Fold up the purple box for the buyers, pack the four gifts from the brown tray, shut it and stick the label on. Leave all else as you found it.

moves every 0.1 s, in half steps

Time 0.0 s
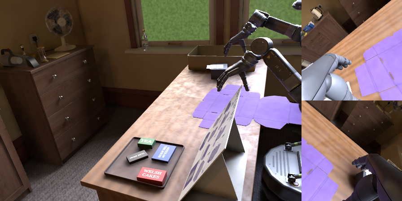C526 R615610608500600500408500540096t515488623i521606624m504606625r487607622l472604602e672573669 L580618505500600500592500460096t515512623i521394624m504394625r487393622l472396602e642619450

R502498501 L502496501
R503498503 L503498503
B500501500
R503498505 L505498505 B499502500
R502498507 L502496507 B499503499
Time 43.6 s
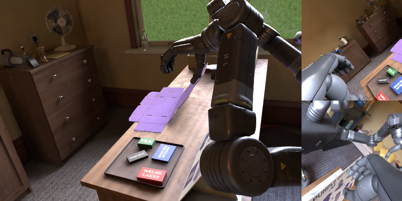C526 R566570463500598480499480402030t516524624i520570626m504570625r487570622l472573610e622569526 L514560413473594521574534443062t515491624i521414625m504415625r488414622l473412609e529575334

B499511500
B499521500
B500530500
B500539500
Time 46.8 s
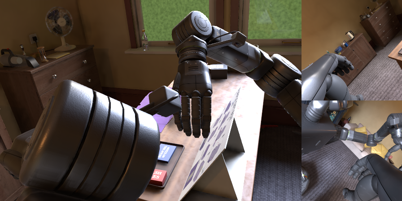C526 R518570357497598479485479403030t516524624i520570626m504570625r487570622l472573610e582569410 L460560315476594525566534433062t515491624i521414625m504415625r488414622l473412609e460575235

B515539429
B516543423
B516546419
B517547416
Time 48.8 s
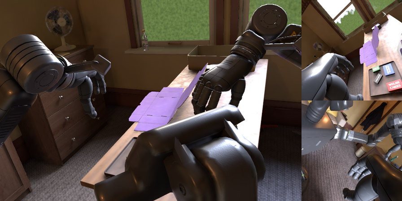C526 R528570362482598490415479452030t516524624i520570626m504570625r487570622l472573610e609569346 L459560382505594534487534407062t515491624i521414625m504415625r488414622l473412609e397575330

hold
hold
hold
hold
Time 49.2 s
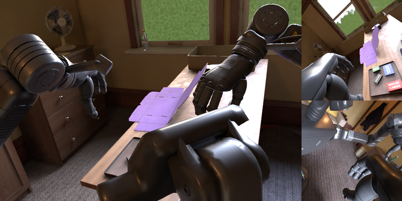C526 R528570362482598490415479452030t516524624i520570626m504570625r487570622l472573610e609569346 L459560382505594534487534407062t515491624i521414625m504415625r488414622l473412609e397575330

hold
hold
hold
B500504497
B502512490
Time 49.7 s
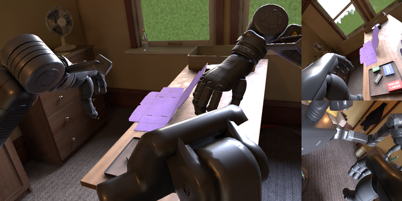C526 R528570362482598490415479452030t516524624i520570626m504570625r487570622l472573610e609569346 L460560382505594534487534407062t515491624i521414625m504415625r488414622l473412609e397575330

B503522482
B505532474
B506542466
B509550459
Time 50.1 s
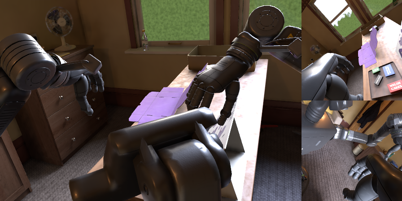C526 R523570362481598491412479458030t516524624i520570626m504570625r487570622l472573610e602569340 L456560386507594534481534408062t515491624i521414625m504415625r488414622l473412609e389576338

B510557453
B511562449
B511566446
B512567445
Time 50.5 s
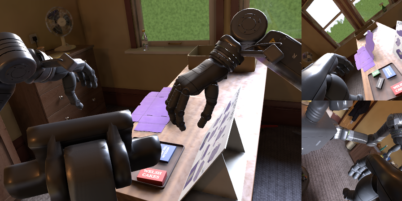C526 R511570362480598494406479471030t516524624i520570626m504570625r487570622l472573610e587569329 L448560396512594532468534412062t515491624i521414625m504415625r488414622l473412609e376575358

B513568444
B512566445
B512565446
B511561450
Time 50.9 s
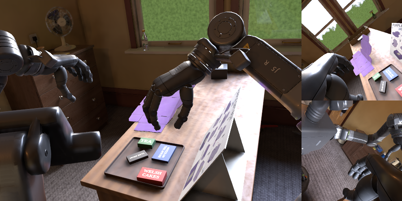C526 R498570365479598497403479486030t516524624i520570626m504570625r487570622l472573610e568569320 L441560408517594530455534418062t515491624i521414625m504415625r488414622l473412609e365575382

B510555455
B507547462
B506539468
B505530475
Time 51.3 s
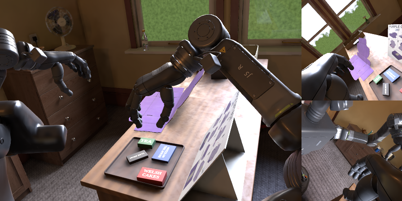C526 R490570368479598499402479497030t516524624i520570626m504570625r487570622l472573610e554569315 L438560417520594528446534423062t515491624i521414625m504415625r488414622l473412609e359575400

B503519484
B501509492
B500505496
B499508493
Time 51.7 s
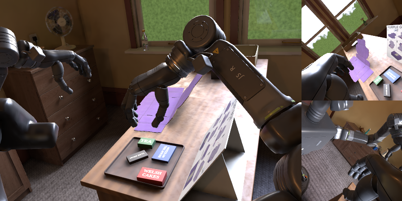C526 R487570369479598500402479501030t516524624i520570626m504570625r487570622l472573610e550569314 L437560420521594527443534425062t515491624i521414625m504415625r488414622l473412609e358575406

B498516486
B498525480
B498533475
B497540469
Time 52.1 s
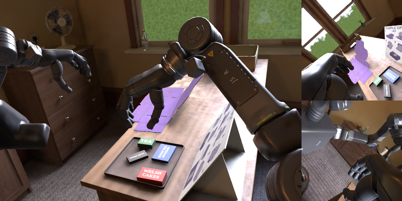C526 R483570368479598501402479506030t516524624i520570626m504570625r487570622l472573610e542569311 L436560422522594526439534428062t515491624i521414625m504415625r488414622l473412609e354576412

B497546463
B497551458
B497557454
B496561451
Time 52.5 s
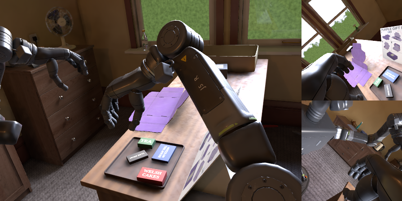C526 R473570369479598504404479517030t516524624i520570626m504570625r487570622l472573610e524569305 L432560428525594524431534436062t515491624i521414625m504415625r488414622l473412609e350575427

B496565448
B496568446
B497570444
B497573442
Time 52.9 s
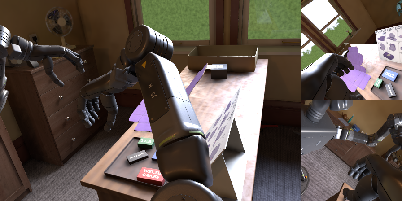C526 R458570372480598507407479532030t516524624i520570626m504570625r487570622l472573610e500569301 L427560436529594519422534447062t515491624i521414625m504415625r488414622l473412609e346575448

B497573441
B496573442
B496571443
B496569445
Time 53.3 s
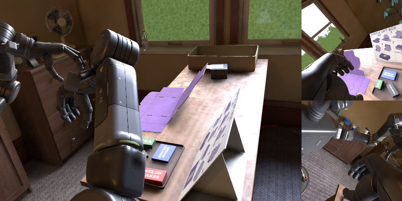C526 R445570378482598510413479545030t516524624i520570626m504570625r487570622l472573610e473569301 L424560446531594515415534459062t515491624i521414625m504415625r488414622l473412609e346575472

B497565447
B497561451
B497558454
B497552458
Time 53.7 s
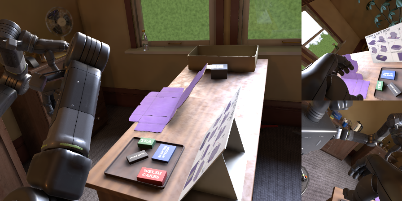C526 R432570385483598512422479559030t516524624i520570626m504570625r487570622l472573610e450569304 L422560456533594510410534474062t515491624i521414625m504415625r488414622l473412609e349575492

B497545464
B497539468
B497532474
B498525480
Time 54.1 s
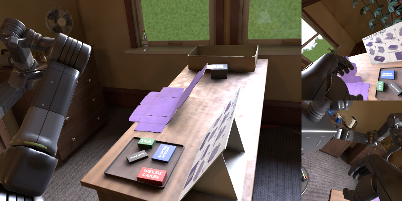C526 R425570391485598514427479566030t516524624i520570626m504570625r487570622l472573610e435569308 L421560462534594506408534482062t515491624i521414625m504415625r488414622l473412609e352575504

B499517486
B500509493
B500505496
B499507494
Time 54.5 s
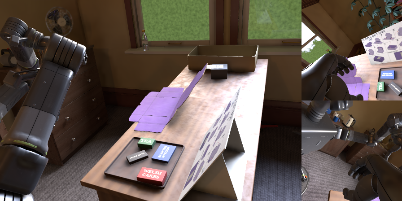C526 R423570392485598514429479568030t516524624i520570626m504570625r487570622l472573610e431569309 L422560464534594505407534485062t515491624i521414625m504415625r488414622l473412609e354575508

B499514488
B499524481
B500533475
B500541469
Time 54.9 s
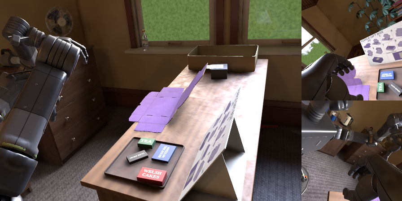C526 R420570394486598515433479571030t516524624i520570626m504570625r487570622l472573610e424569312 L422560466534594504407534489062t515491624i521414625m504415625r488414622l473412609e356576514

B500547463
B500553458
B500558454
B500562451
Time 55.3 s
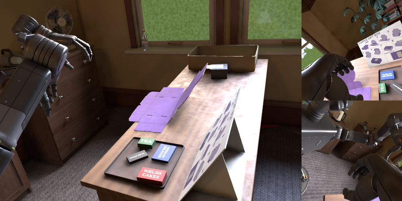C526 R415570402487598517440479577030t516524624i520570626m504570625r487570622l472573610e409569321 L424560473534594501406534498062t515491624i521414625m504415625r488414622l473412609e364575530

B501566447
B501570444
B501572443
B501571444
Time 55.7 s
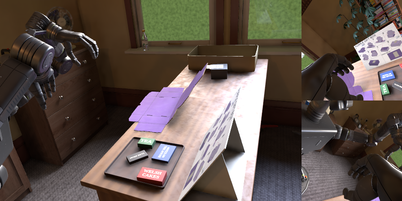C526 R407570416490598518454479586030t516524624i520570626m504570625r487570622l472573610e389569336 L429560485534594495407534515062t515491624i521414625m504415625r488414622l473412609e378575548

B502571444
B501570444
B501568446
B501565448
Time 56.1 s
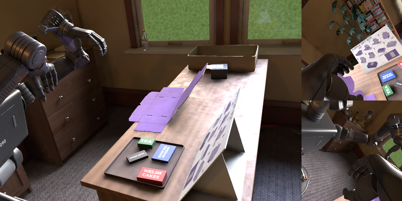C526 R404570429493598520467479592030t516524624i520570626m504570625r487570622l472573610e372569353 L434560493533594490410534527062t515491624i521414625m504415625r488414622l473412609e395575565

B501560452
B500555457
B500549462
B500543466
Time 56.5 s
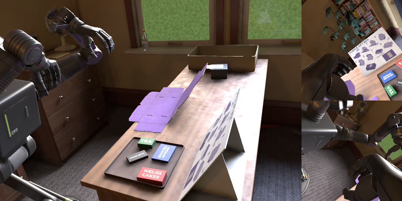C526 R401570442496598520481479596030t516524624i520570626m504570625r487570622l472573610e361569369 L441560502531594485415534540062t515491624i521414625m504415625r488414622l473412609e410575577

B500535471
B499528477
B499519485
B499511492
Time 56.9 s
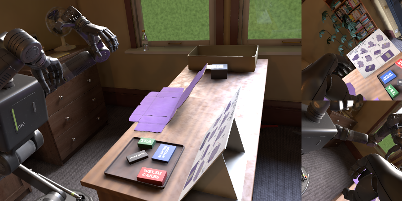C526 R401570448497598520487479597030t516524624i520570626m504570625r487570622l472573610e355569378 L444560505530594483418534546062t515491624i521414625m504415625r488414622l473412609e419575581

B500505497
B500506499
B501512499
B500521498
